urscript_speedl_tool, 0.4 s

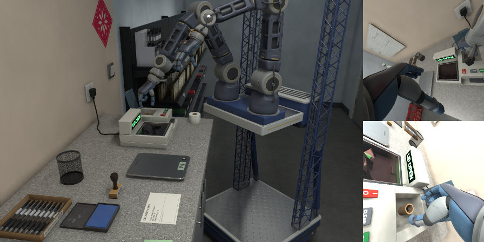R -177 489 1431, 0 100 0, -84 0 -55, 31, tips 12 8 105, 12 67 105, 5 37 63, -9 34 56. L 14 279 1337, 0 100 0, 81 0 59, 81, tips 13 10 103, 18 -89 104, 3 -89 105, -11 -90 102. Camera 1522, 0 37 93, 100 1 0

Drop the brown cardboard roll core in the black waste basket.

speedl(in_tool([-0.004, 0.006, 0.101, 0.00, 0.00, 0.00]), a=5) # right
rq_move(213) # right
set_thumb([0.001, 0.030, -0.001]) # right
set_index([0.000, -0.021, 0.000]) # right
set_middle([0.000, 0.000, 0.000]) # right
set_ring([0.000, 0.000, 0.000]) # right
speedl(in_tool([0.000, 0.000, 0.000, 0.00, 0.00, 0.00]), a=5) # left
rq_move(0) # left
set_thumb([0.000, 0.000, 0.000]) # left
set_index([0.000, 0.000, 0.000]) # left
set_middle([0.000, 0.000, 0.000]) # left
set_ring([0.000, 0.000, 0.000]) # left
